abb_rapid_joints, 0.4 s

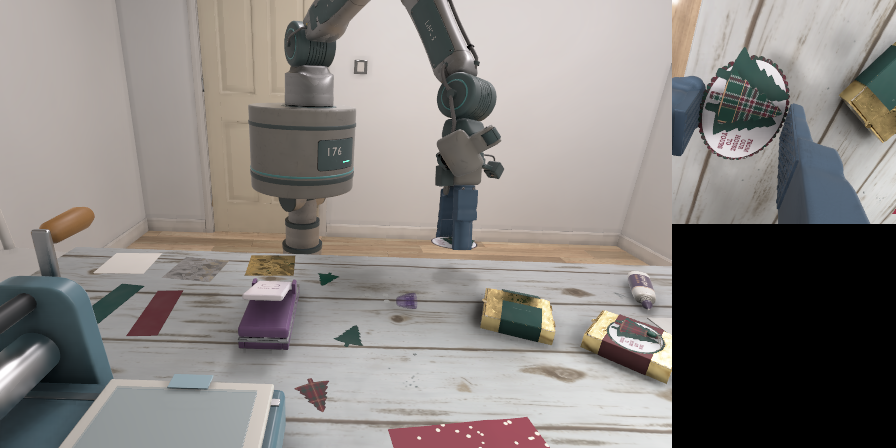R joints 16 63 77 -14 26 124, 704 -226 66, 20 -17 -97, 76 -60 26, 58. Torso joints 262. Camera 996 -831 322, -66 67 -34, 70 71 3
MoveAbsJ [16.4,63.4,77.4,-14.0,26.0,123.7], vmax, fine, tool0;
g_MoveTo 57.5;
Set_torso [262.1];

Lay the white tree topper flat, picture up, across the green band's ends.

MoveAbsJ [17.4,64.2,73.0,-8.5,24.5,102.3], vmax, fine, tool0;
g_MoveTo 56.0;
